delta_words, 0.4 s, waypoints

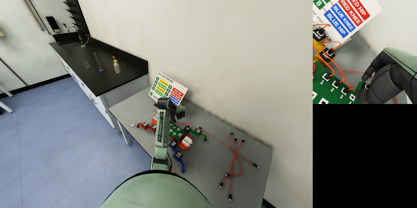R 155 634 489, 15 98 -15, 71 0 70, 11, tips 20 35 148, 21 78 150, 8 53 89, -13 48 80. Base. Head 0 44. Camera 807, 0 69 72, 100 0 0

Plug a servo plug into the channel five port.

R up 5 tipaway 0 open 6t500494502i499508502m500500500r500500500 B500500500
